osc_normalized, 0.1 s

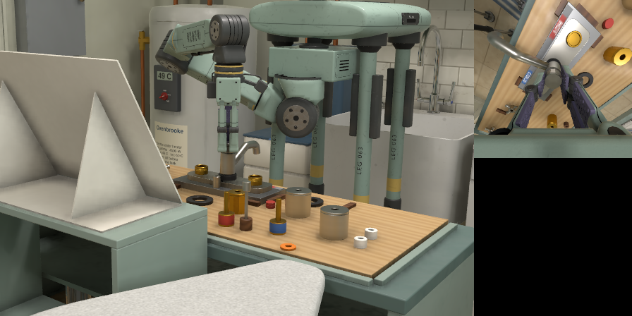R 576 31 124, 0 1 -100, 82 57 0, 28. Camera 1732 893 412, -79 -57 -22, -59 81 2

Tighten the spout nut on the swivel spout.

[0.001, 0.003, -0.001, -0.012, 0.002, -0.336, 0.70]
